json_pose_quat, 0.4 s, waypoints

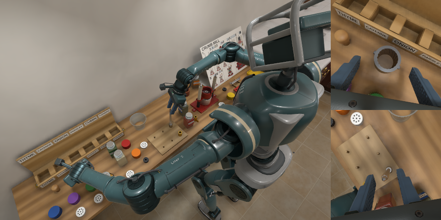R 403 163 160, 12 32 -94, 93 -36 0, 37. L 450 695 88, 58 17 -79, 27 -96 -1, 84. Base. Camera -95 575 905, 52 -39 -76, -64 -77 -4
{"right": {"position": [0.403, 0.163, 0.160], "rotation": [0.100, -0.812, -0.558, -0.141], "gripper": 0.037}, "left": {"position": [0.450, 0.695, 0.088], "rotation": [0.047, -0.938, -0.129, -0.318], "gripper": 0.084}, "base": [0.000, 0.000, 0.000]}

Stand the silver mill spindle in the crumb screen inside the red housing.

{"right": {"position": [0.405, 0.167, 0.134], "rotation": [0.100, -0.810, -0.560, -0.141]}}
